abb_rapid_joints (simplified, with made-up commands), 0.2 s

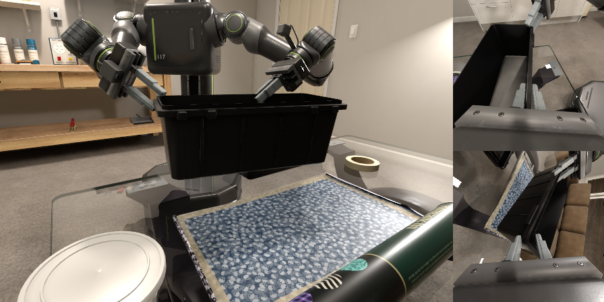R joints 59 -12 52 48 -80 31, 652 165 274, 7 82 -57, 5 57 82, 29. L joints 11 62 99 -79 68 -53, 522 374 269, 43 -65 -63, -86 -51 -6, 13. Torso joints 441. Camera 1156 429 336, -93 -20 -31, -21 98 1
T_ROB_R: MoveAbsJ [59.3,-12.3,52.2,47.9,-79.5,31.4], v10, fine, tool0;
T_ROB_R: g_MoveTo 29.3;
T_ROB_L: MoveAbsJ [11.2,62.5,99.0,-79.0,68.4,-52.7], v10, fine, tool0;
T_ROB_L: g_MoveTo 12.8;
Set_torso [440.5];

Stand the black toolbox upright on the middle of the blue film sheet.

T_ROB_R: MoveAbsJ [64.4,-15.6,46.0,45.9,-74.9,33.3], v300, fine, tool0;
T_ROB_R: g_MoveTo 20.7;
T_ROB_L: MoveAbsJ [13.1,66.8,91.2,-72.7,71.6,-60.8], v300, fine, tool0;
T_ROB_L: g_MoveTo 0.5;
